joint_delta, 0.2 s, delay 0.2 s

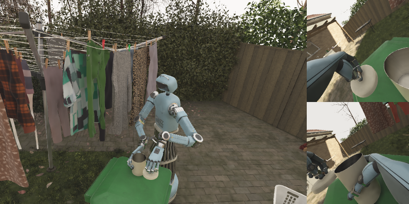R joints 54 -5 -68 68 -23 -31 145, 492 378 962, -13 93 -34, 99 14 0, 102, tips 17 31 129, 25 149 127, 7 150 127, -11 149 122, -27 145 107. L joints 0 69 14 113 36 -78 52, 473 517 1026, 0 1 -100, -80 -60 0, 11, tips 16 -75 126, 25 -102 127, 7 -104 127, -11 -96 122, -28 -99 106. Torso joints 434. Camera 981 1308 1942, -48 -78 -40, -87 48 8

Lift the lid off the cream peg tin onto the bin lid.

R502500500501506499499506t500494498i500504500m500504500r500503499l501501501 L475444439475415574521489t502488495i498511497m500507498r500500500l500500500
